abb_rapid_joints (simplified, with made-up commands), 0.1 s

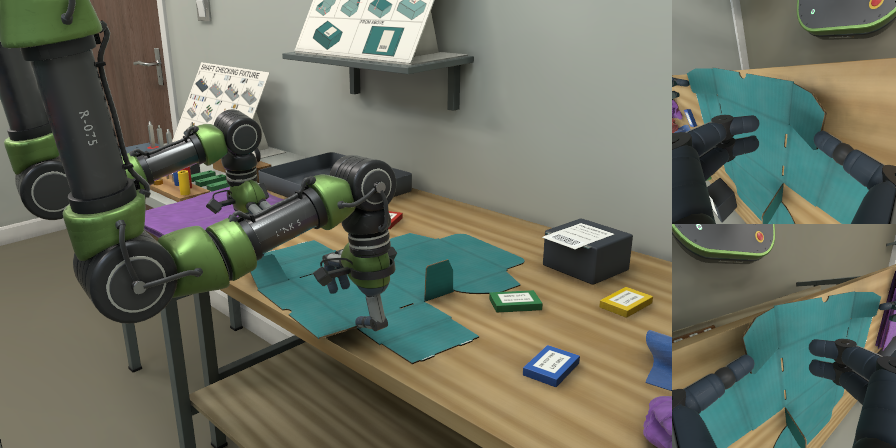R joints 0 -2 105 -6 -101 -91, 461 -152 61, 4 57 -82, -3 82 57, 53, tips 0 -38 130, 12 32 131, -12 32 131. L joints -3 -2 105 -6 -101 -87, 460 130 61, 4 -57 -82, 2 82 -57, 53, tips 0 38 130, 12 -32 131, -12 -32 131. Torso joints 677. Base. Camera -68 -1004 575, 48 80 -35, 85 -53 -4
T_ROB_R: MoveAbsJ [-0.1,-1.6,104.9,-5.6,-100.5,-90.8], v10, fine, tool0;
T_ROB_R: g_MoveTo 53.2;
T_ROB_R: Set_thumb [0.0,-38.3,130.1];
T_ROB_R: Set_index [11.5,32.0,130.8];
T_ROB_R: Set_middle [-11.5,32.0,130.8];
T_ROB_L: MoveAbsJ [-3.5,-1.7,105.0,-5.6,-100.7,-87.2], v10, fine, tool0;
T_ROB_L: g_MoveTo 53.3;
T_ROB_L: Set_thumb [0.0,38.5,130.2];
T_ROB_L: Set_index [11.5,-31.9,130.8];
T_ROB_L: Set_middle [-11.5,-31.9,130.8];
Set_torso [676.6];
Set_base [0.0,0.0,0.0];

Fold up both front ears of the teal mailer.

T_ROB_R: MoveAbsJ [-3.5,-2.1,106.6,-4.3,-100.8,-87.1], v150, fine, tool0;
T_ROB_R: g_MoveTo 41.8;
T_ROB_R: Set_thumb [0.0,-26.3,128.1];
T_ROB_R: Set_index [11.5,32.2,130.8];
T_ROB_R: Set_middle [-11.5,32.2,130.8];
T_ROB_L: MoveAbsJ [-7.2,-1.9,106.5,-4.6,-100.9,-83.7], v150, fine, tool0;
T_ROB_L: g_MoveTo 41.9;
T_ROB_L: Set_thumb [0.0,26.5,128.2];
T_ROB_L: Set_index [11.5,-32.1,130.8];
T_ROB_L: Set_middle [-11.5,-32.1,130.8];
Set_torso [675.7];
Set_base [0.2,0.0,0.0];
